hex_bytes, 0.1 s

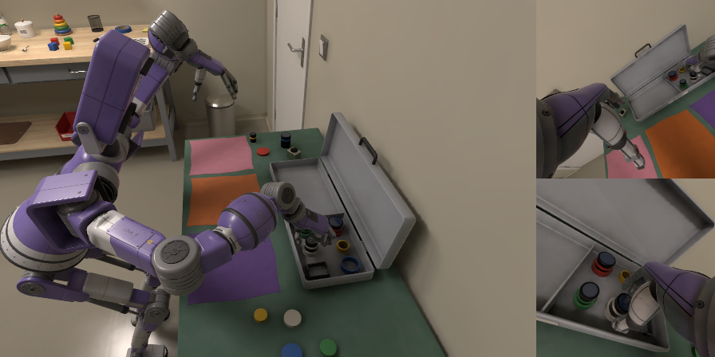R 129 757 626, 0 100 0, 100 0 0, 58, tips 15 10 124, 24 84 126, 6 83 126, -10 41 66. L -162 447 926, 0 100 0, -98 0 -17, 96, tips 15 12 123, 21 -106 124, 4 -106 125, -13 -107 122. Base. Camera 1613, 0 64 77, 100 0 0

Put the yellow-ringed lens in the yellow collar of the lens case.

7FA7FA760800800800631800800800800800800800800800800800800800800800800800800000800800800800800800800800800800800800800800800
